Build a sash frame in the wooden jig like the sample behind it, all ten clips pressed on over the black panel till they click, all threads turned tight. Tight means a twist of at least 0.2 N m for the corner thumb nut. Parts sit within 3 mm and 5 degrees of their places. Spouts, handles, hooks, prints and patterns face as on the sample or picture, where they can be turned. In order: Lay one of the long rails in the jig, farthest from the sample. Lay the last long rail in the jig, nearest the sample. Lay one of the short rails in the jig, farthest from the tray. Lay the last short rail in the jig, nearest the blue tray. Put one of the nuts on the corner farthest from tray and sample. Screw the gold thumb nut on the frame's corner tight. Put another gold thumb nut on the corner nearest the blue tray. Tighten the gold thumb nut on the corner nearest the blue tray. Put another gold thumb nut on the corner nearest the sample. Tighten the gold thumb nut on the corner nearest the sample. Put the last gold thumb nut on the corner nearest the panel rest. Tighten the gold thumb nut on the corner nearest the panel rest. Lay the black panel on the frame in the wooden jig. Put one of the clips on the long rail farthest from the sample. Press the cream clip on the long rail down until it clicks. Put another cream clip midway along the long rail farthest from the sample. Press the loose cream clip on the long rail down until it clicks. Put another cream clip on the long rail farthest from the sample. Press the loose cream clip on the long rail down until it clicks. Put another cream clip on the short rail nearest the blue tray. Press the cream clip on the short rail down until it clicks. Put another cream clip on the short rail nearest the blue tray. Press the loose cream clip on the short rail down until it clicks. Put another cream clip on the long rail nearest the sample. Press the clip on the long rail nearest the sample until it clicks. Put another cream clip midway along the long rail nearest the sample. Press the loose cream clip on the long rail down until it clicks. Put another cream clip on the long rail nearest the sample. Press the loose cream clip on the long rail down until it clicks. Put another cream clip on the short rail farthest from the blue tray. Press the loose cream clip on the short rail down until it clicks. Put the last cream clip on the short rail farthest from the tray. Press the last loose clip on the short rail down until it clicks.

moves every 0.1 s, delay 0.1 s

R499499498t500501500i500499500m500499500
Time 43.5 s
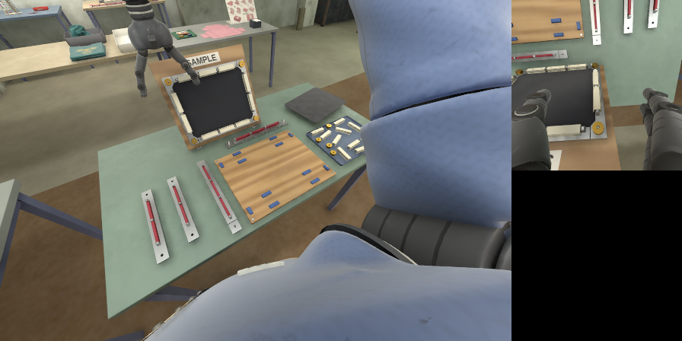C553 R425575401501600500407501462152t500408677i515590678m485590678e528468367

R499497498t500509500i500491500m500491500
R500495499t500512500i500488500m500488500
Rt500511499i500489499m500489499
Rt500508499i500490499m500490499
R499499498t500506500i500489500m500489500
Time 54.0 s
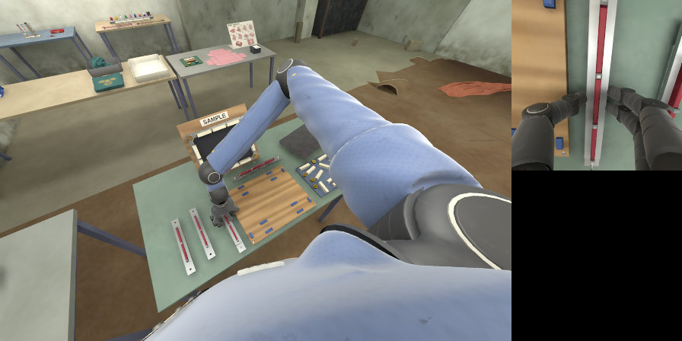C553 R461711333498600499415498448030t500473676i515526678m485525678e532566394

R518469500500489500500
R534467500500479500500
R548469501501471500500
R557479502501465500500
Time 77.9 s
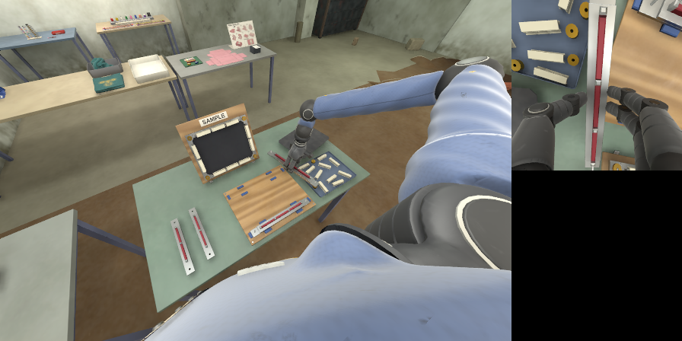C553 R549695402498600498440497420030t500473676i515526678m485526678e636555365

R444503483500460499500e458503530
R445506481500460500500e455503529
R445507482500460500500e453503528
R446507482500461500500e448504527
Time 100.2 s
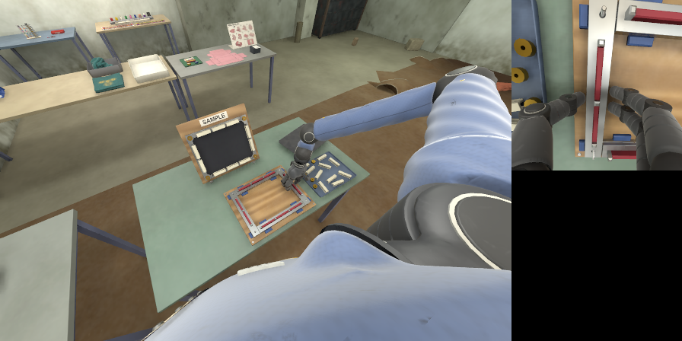C553 R552710382497600498414497449042t500468676i515532678m485532678e640561361

hold
R500498498
hold
R499495499t500498500
R499491499
R501485499500502500500t500501500
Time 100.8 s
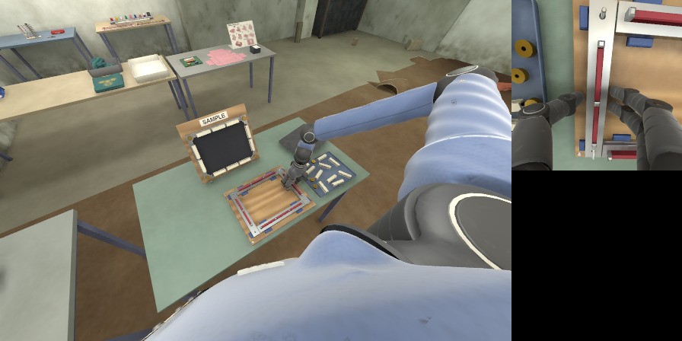C553 R552709382497600498414496449044t500466676i515532678m485532678e641560360

R503478499500504500500t500501500i500501500m500501500
R509476502500511500500t500507500i500495500m500495500e515489488
R517478504500521500500t500509500i500495500e517490484
R524483506500529500500t500504500m500495500
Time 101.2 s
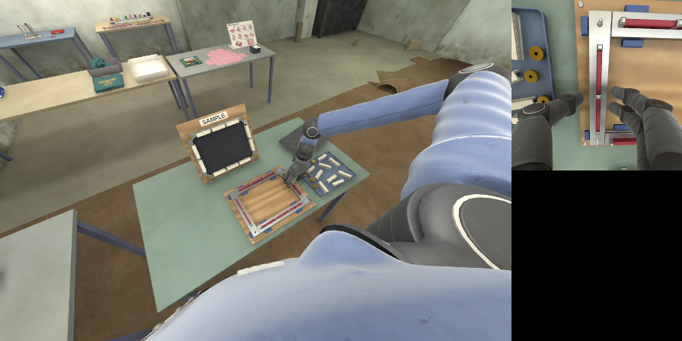C553 R555701383497600499409496459038t500470676i515530678m485530678e647556355

R528488507499533500500t500504500i500495500m500495500
R530492508499535500500t500500501i500499500m500499500
R530496509500536500500t500505499i500497499m500496499
R529500508500536500500t500501500i500498500m500498500
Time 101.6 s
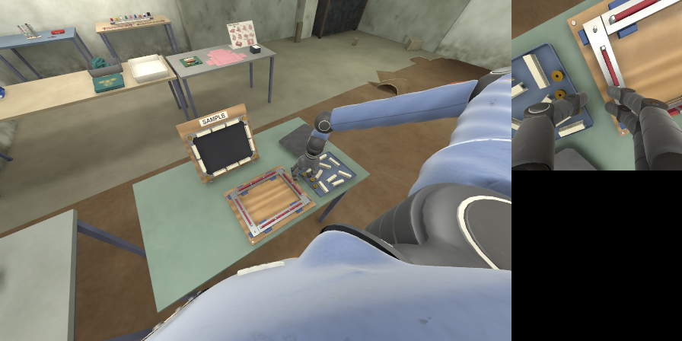C553 R567696386496600500400496508029t500474677i515526678m485525678e656556345

R529504507500536500500t500506498i500495499m500495499e514500483
R529507508500536500500t500499501i500499501m500499501
R527510508500534500500t500504499i500497499m500497499
R523510506500528499500t500497501i500501500m500501500
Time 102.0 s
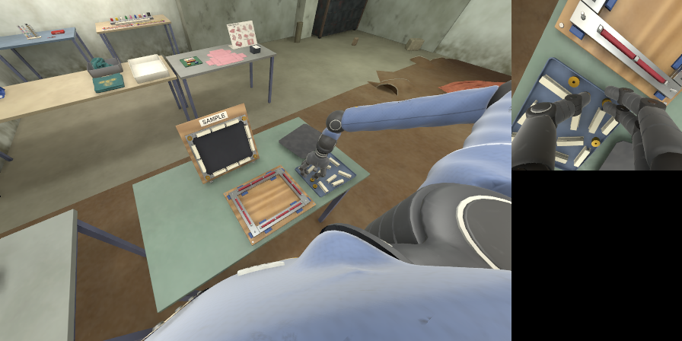C553 R579699390497600501418496558023t500477676i515523678m485522678e661556338

R515507504501519500500i500501500
R508503502501511500500t500497501m500502501
Ri500501501
R500498498
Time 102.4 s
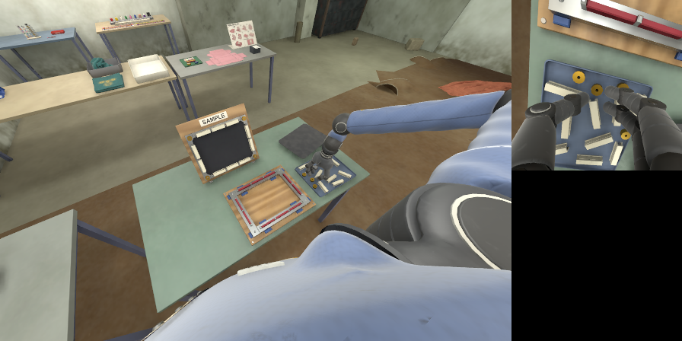C553 R585702392497600503435496576025t500475676i515523678m485523678e662557337

hold
hold
R499504498500501500500t500498500i500502500m500502500
R498511498500503499500
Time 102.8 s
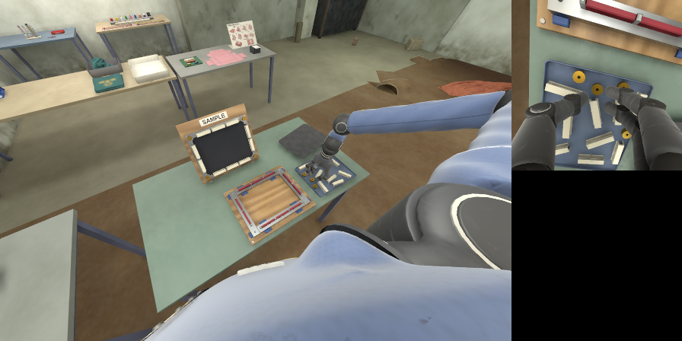C553 R585703392497600503435496576026t500475677i515524678m485523678e662557337

R497516497500503499500
R497517498500502500500
R498513498
R500508498t500504500i500495500m500495500e496500505
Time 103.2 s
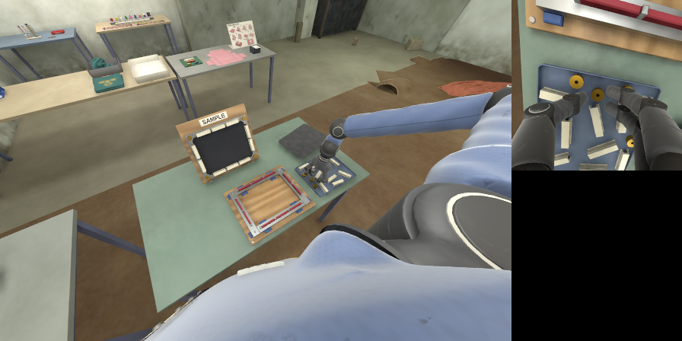C553 R585710391498600502438497579030t500473677i515526678m485525678e659560340

R500503499t500505500e497498504
R499501499t500505500i500495500m500494500e498502502
R499500498t500505500i500494500m500494500e499502501
Rt500505500i500495500m500494500
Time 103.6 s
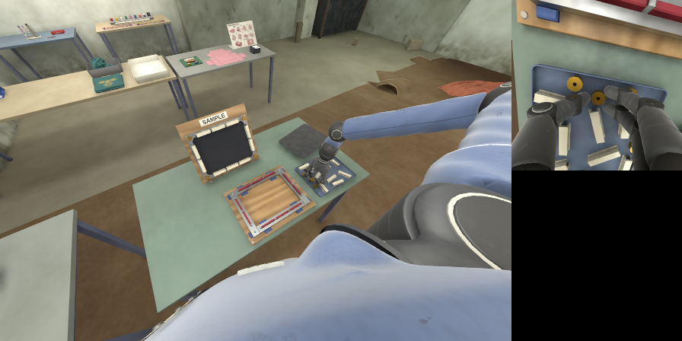C553 R585712391498600502438497579019t500478677i515520678m485520678e659559341

Rt500499500i500498500m500499500
Rt500504498i500497498m500497498
Rt500509496i500494497m500494497
Rt500513495i500492496m500491496
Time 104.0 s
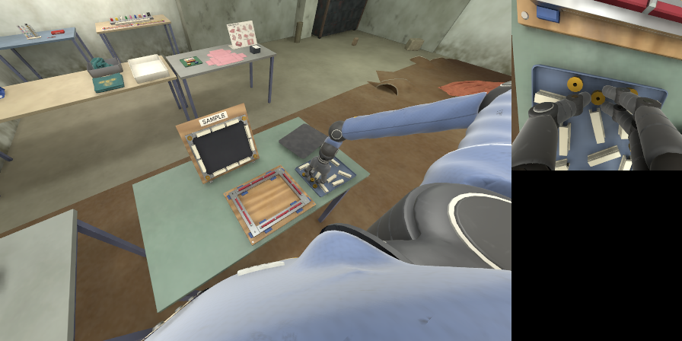C553 R585712391498600502438497579016t500479676i515518678m485518678e659559341

R499498499t500511496i500492497m500492497
R499493499
R498487498
R493478493500495500500
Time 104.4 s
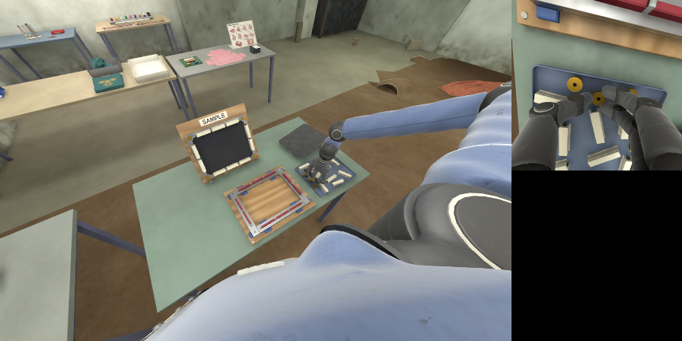C553 R585710391498600502438497579013t500481676i515518677m485516677e659558340

R485471486500489499500
R473469475500480499500
R462472467500471500500
R454482460500465500500e488496515
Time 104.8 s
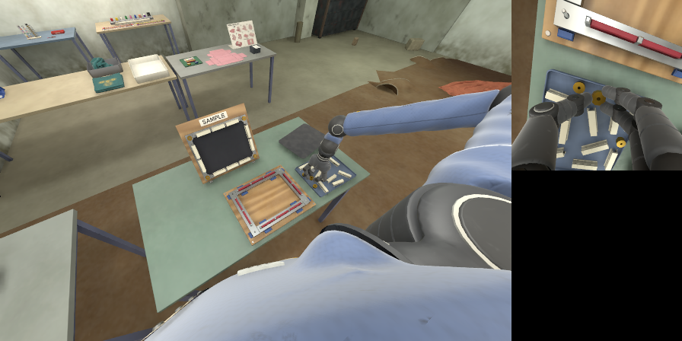C553 R576699384498600502423497563013t500481676i515518677m485516677e660557339

R451491458499463499500
R449496457499462499500
R449499455499461500500
R450499455500461500500e467506534
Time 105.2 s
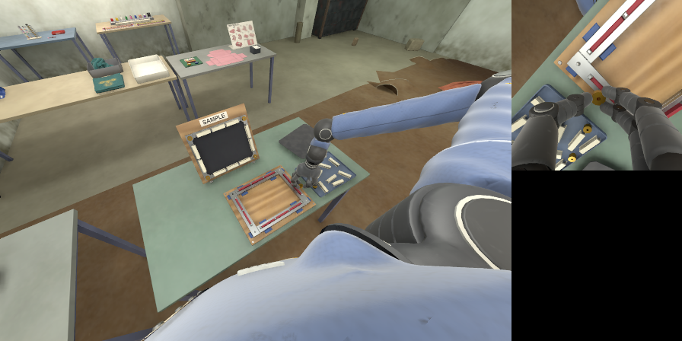C553 R556696367498600501401498513013t500481676i515518677m485516677e649558352

R449499454500461500500e458506539
R449498455499461500500e450506541
R449499455499462500500
R451499458499464500500
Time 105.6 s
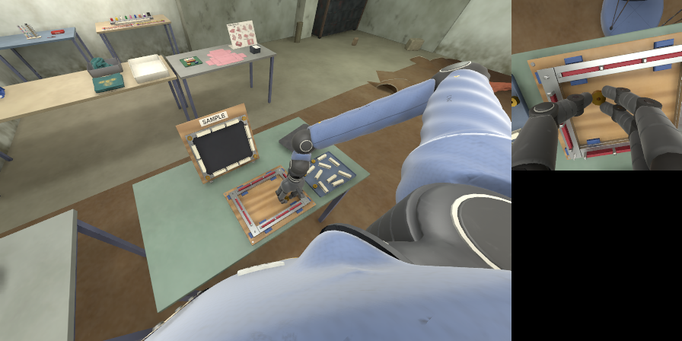C553 R535696349498600499410498457013t500481676i515518677m485516677e627561371

R454499459499465500500e439512534
R457499461499466500500e439515529
R459500463500469500500e442520524
R460501463500470500500e438520521
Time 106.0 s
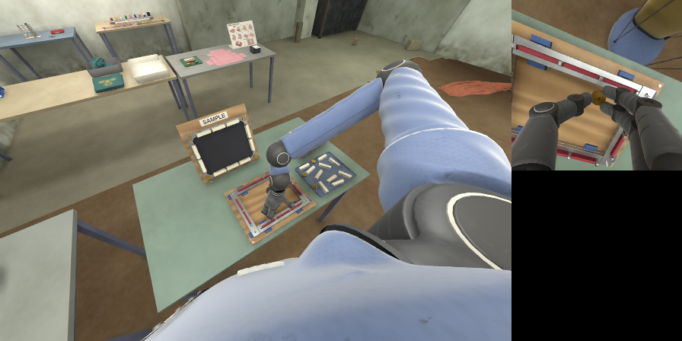C553 R516696332499600497443497418013t500481676i515518677m485516677e598568386

R459503463499469500500e431517518
R461506465499470500500
R469505473500477500500
R480504481500485501500
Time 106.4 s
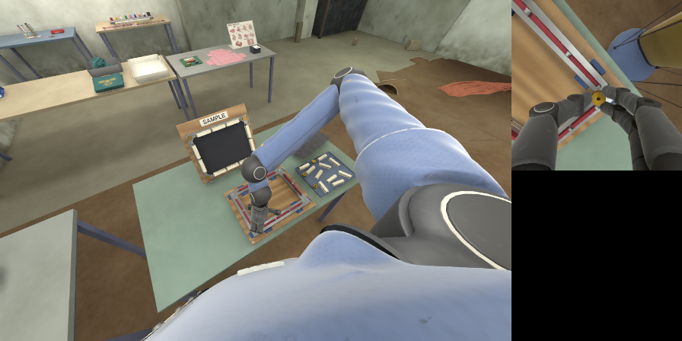C553 R500698318500600496484497401013t500481676i515518677m485516677e569575392

R490501489500492501500
hold
hold
hold
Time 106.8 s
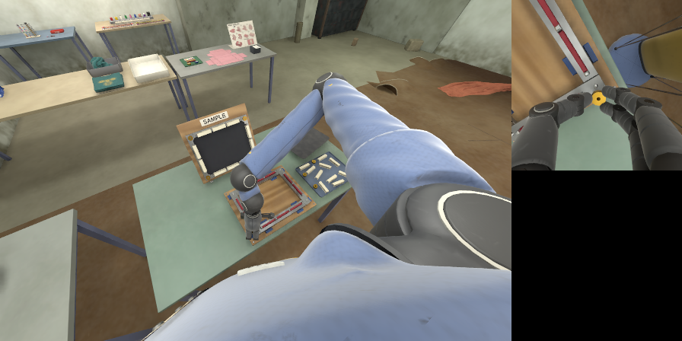C553 R496699315500600497494497400013t500481676i515518677m485516677e565577393

R501501500
R504502501499500499500
R506503501
R506503501499500500500
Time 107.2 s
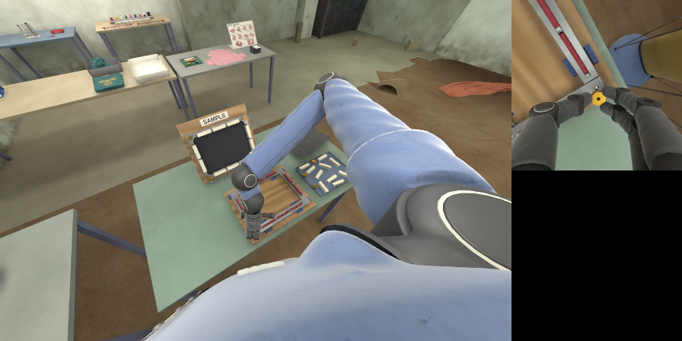C553 R497700315501600496494496400013t500481676i515518677m485516677e567577392

R503505500
R501506500
R500505499
R499503499
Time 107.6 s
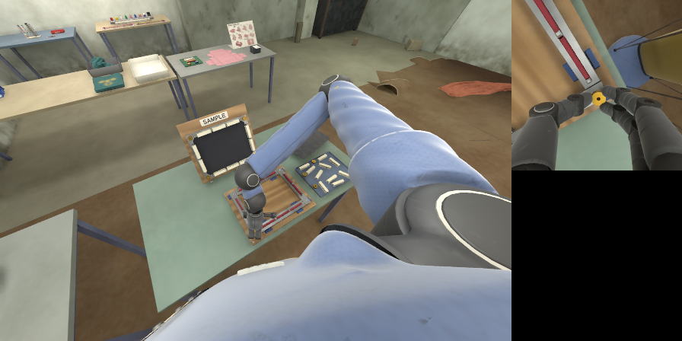C553 R498703316500600495494495400013t500481676i515518677m485516677e570579391

R499501499
hold
hold
R500501499
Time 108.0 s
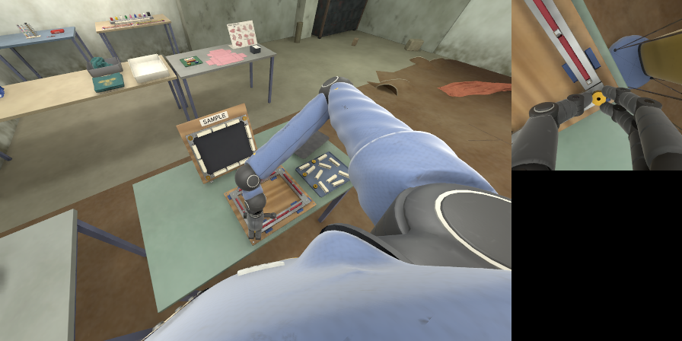C553 R499704316500600495494495400013t500481676i515518677m485516677e570580391

R499504499500501500500
R499504499500507500500e505502498
R500502498500514500500i500492497m500493498e506501498
R500501499501517500500
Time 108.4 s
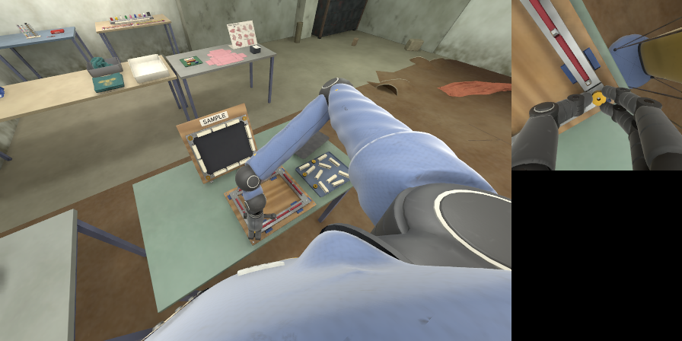C553 R499705316500600495487495401013t500482675i515517677m485516677e571581391

R500501499500517500500t500507497i500494498m500495498
R500500499500511500500t500502499i500498499m500498499
Rt500499500i500501500m500501500
Rt500498500i500502500m500502500
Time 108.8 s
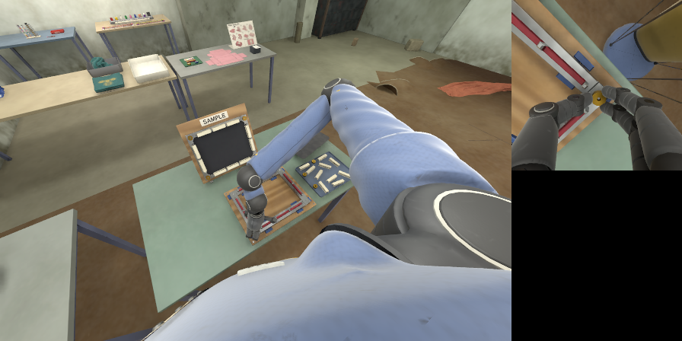C553 R499705316499600495468495405014t500481675i515518677m485517677e572581391

Rt500496500i500503500m500503500
R499499498t500495500i500504500m500504500
Rt500487501i500513500m500514500
Rt500484501i500517500m500518500
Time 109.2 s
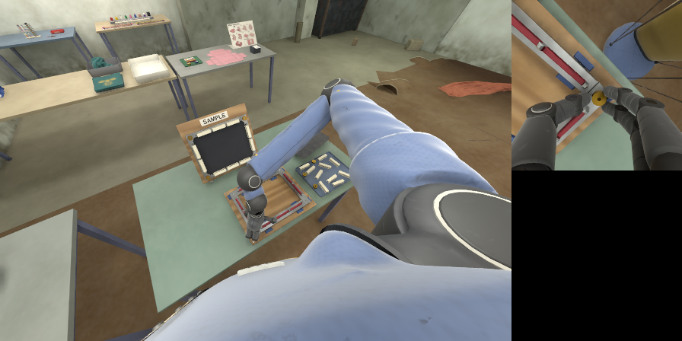C553 R499705316499600495468495405023t500476675i515522677m485521678e572581391

Ri500513501m500514501
hold
Rt500497500m500502500
hold
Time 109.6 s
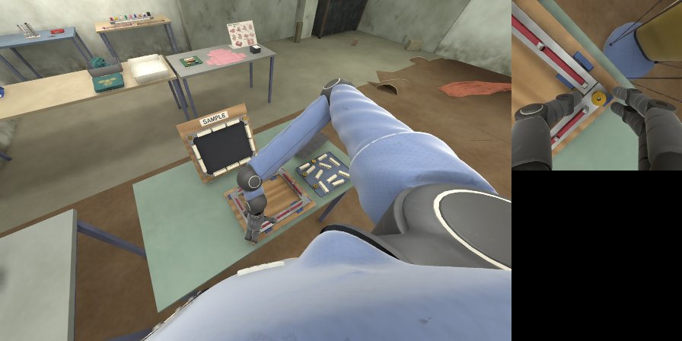C553 R499705316499600495468495405054t500461676i515537678m485537678e572581391

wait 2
R500498498
R500496498503498499500
R500494499505495499500
R499493500504493499500
R500494501502493499500
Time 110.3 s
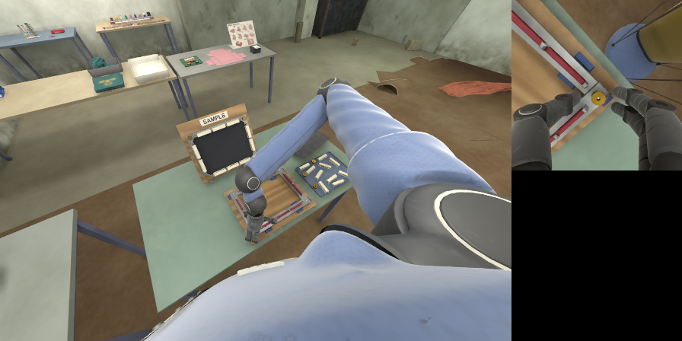C553 R499704316500600499473499404054t500461676i515537678m485537678e567580392

R502495501500493500500
R506497501500493500500
R509498501500494500500
R511499501500494500500
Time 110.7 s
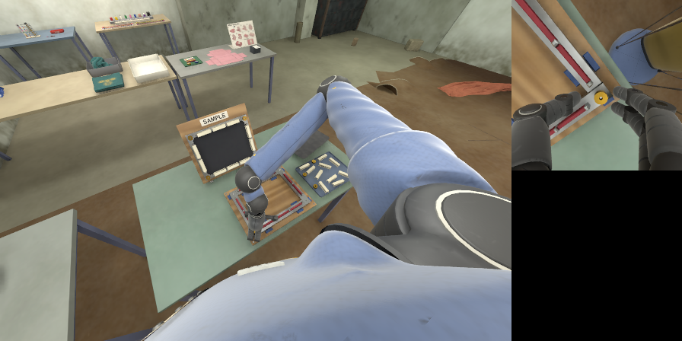C553 R501702317500600500483500401054t500461676i515537678m485537678e570579391

R513499501
R515500502e526496495
R516504508e532495494
R513508513
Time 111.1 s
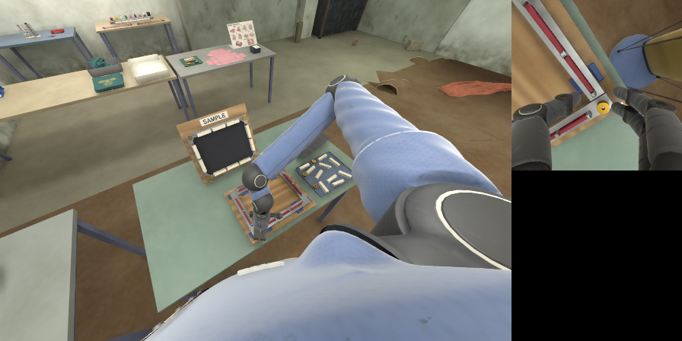C553 R507703318500600500487500401054t500461676i515537678m485537678e580578390

R499506510
R484501504
R475499502
R470498503501500500500
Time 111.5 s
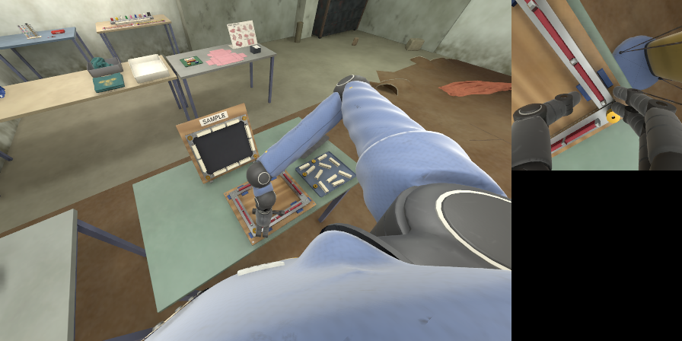C553 R506705322501600499488499401057t500461676i515537678m485543678e577578390

R470499502m500489499
R475499499m500485499
R486497492m500488499
R500495486i500492499m500498500
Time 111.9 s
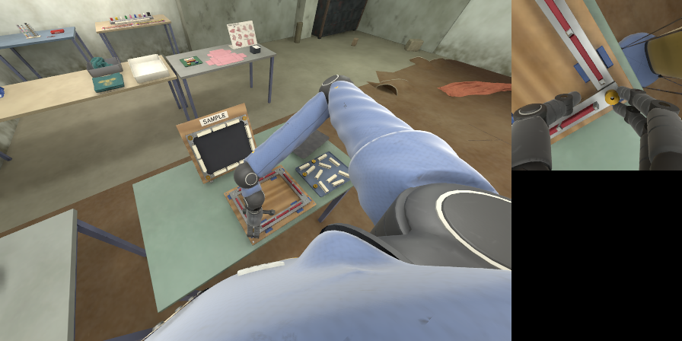C553 R496705322501600499489499401058t500461676i515545679m485537678e567579392

R522493487i500490498m500502500e521497498
R538493495i500496499e547493494
R536499505i500499500e555494491
R522506510i500501500m500501500e543499491
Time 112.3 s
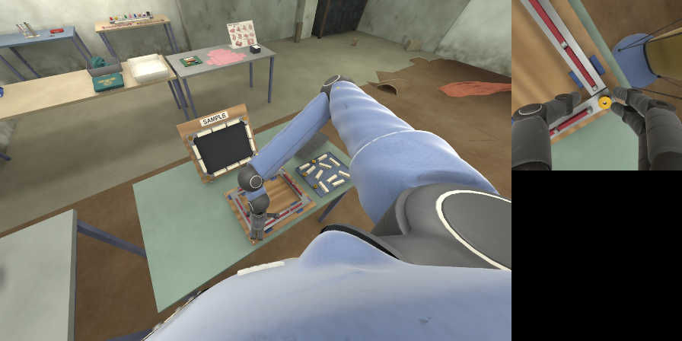C553 R507703319500600500488500401053t500461676i515536678m485537678e580578390

R499506510e513500497
R481502505i500501500e489500503
R474499502e478499505
R471498502
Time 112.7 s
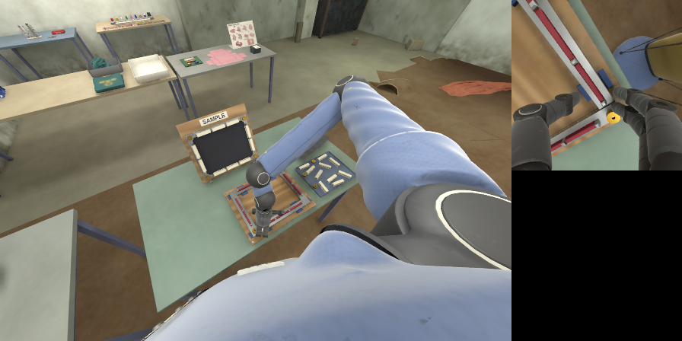C553 R505705322501600499489499401058t500461676i515537678m485545679e577578390

R472499502m500487499
R476499499m500484498
R485497492m500488498
R500496486i500492500m500498500
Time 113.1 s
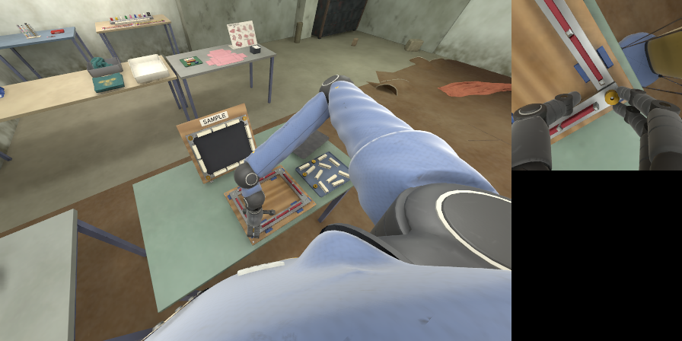C553 R496705322501600499489499401057t500461676i515544678m485536677e567579392

R522493488i500491499m500503501
R539492494i500496500e548493494
R536499504i500499500e554493492
R521506511i500501500e542497492
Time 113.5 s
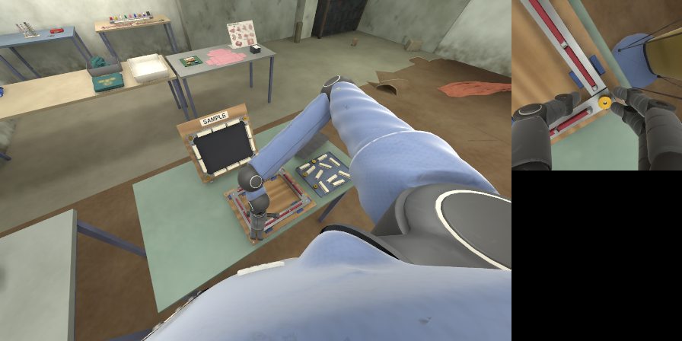C553 R507703319500600500488500401053t500461676i515536678m485537678e580578390

R499506510e513500497
R482501505i500501500e488500502
R474499502e478500505
R470499503e478499505
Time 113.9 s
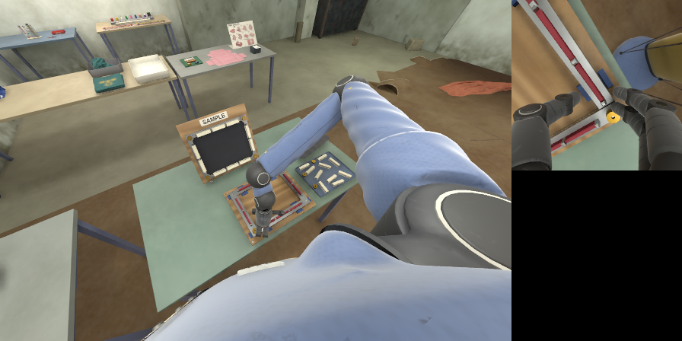C553 R505705322501600499489499401057t500461676i515537678m485545679e577578390

R471500502m500488499
R476499499m500484498
R486497492m500488498
R500495486i500492499m500498500
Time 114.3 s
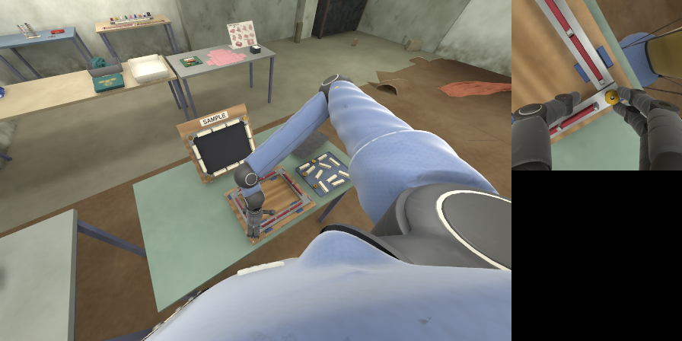C553 R496705322501600499489499401057t500461676i515545679m485536678e567579392

R522493487i500491499m500502501
R538493494m500503501
R535499504i500499500m500502500e554494492
R521506511i500501500m500501500e541496492
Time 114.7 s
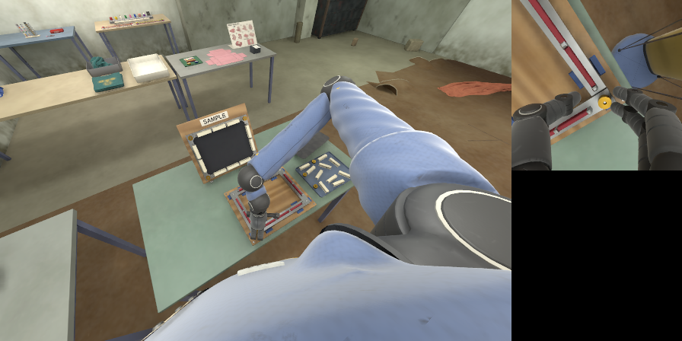C553 R507703318500600500488500401053t500461676i515536678m485537678e580578390

R499506511e513499497
R482502505e491500503
R474499502e479500505
R471498502e477501504
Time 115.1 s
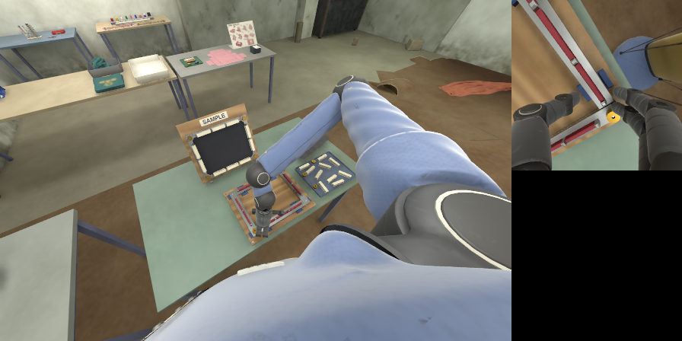C553 R505705322501600499489499401058t500461676i515537678m485545679e577578390

R472499502m500487499e477501504
R477499499m500484498e479501503
R486497493m500488498e485501502
R499496486i500492499m500498499
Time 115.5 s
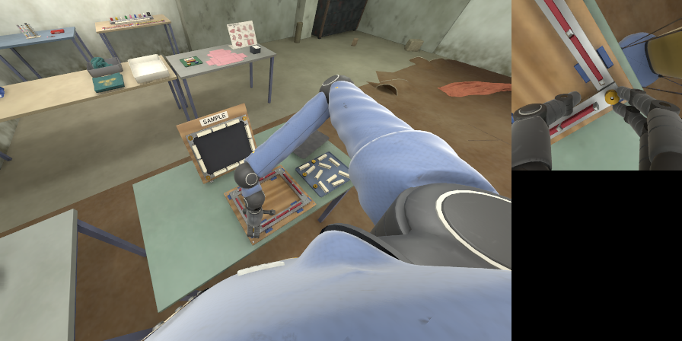C553 R496705322501600499489499401057t500461676i515544679m485536678e567579392

R521493487i500491499m500503500
R538492494i500495500m500504501
R536499504i500499500
R521507511i500501500
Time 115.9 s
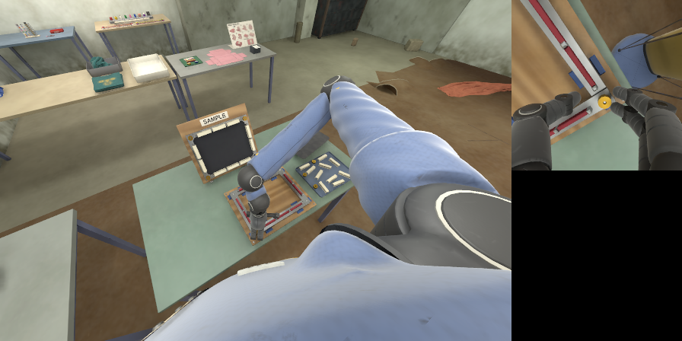C553 R507703319500600500488500401053t500461676i515536678m485537678e581579389

R499506510i500502500e512498498
R482501505e487498503
R474499502e478499505
R470499503e478500504
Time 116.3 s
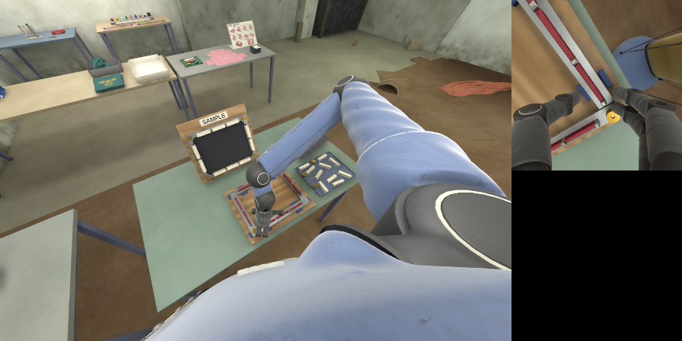C553 R505705322501600499489499401057t500461676i515537678m485544679e577578390

R471500502m500488499e477500505
R476499499m500484498
R485496492i500497500m500488498
R496495487i500491499m500498500
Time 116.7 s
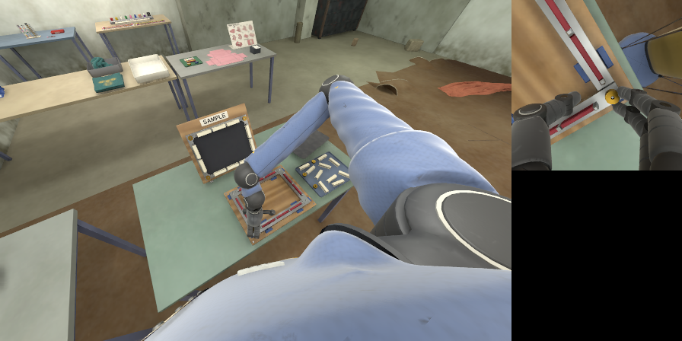C553 R496705322501600499489499401057t500461676i515546679m485536678e567579392

R501496488i500490499m500502501
Rm500504501
Ri500499500
Ri500502500
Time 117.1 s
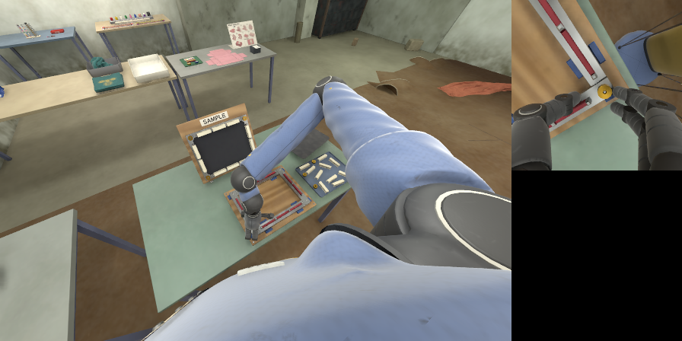C553 R496704319501600500488500401053t500461676i515535678m485537678e565580392

R503498499
R520496498
R537494498500501501500
R535499504
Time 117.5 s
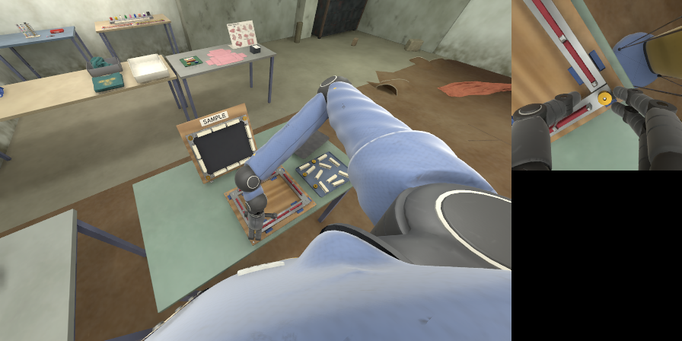C553 R504703318500600500487500401054t500461676i515537678m485538678e576579390

R521506510e541495492
R499506510e509496498
R481502505e488500503
R474499502
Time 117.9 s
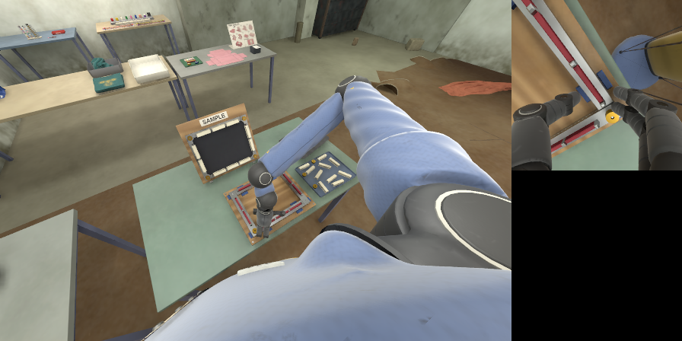C553 R506705321500600499488499401056t500461676i515538678m485541678e580578390

R470498503
R472499503501501500500m500488499
R477499499m500485498
R486497492i500496500m500490498
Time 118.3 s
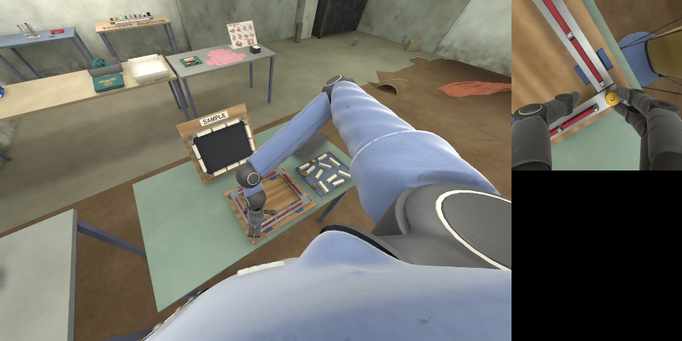C553 R497705322500600499488499401058t500461676i515546679m485538678e570579392

R499495486i500491499m500498500
R522493488i500491499m500502501e521497497
R538493494i500496500m500503501e547493494
R536499504i500499500e554495490
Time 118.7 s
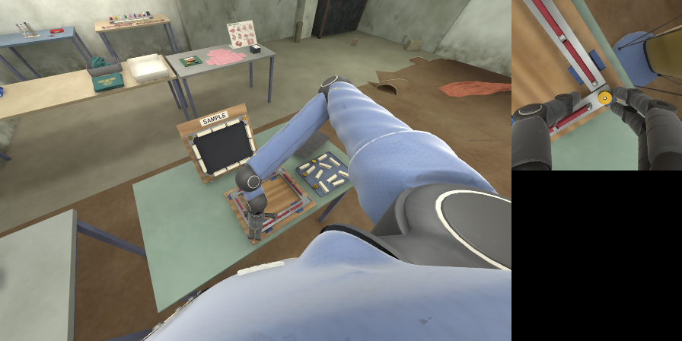C553 R504703318500600500488500401053t500461676i515536678m485536678e576579391

R522507510i500501500e541498491
R499506510e512500496
R482501505i500501500
R474499502
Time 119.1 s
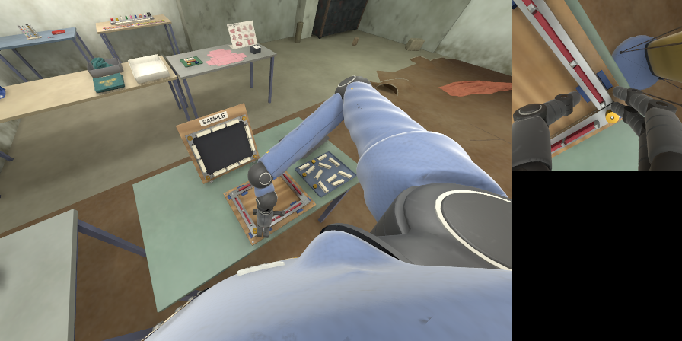C553 R506705322500600499488499401055t500461676i515537678m485540678e580579389

R470498503
R471499502m500488499
R476499499m500485498
R486497493
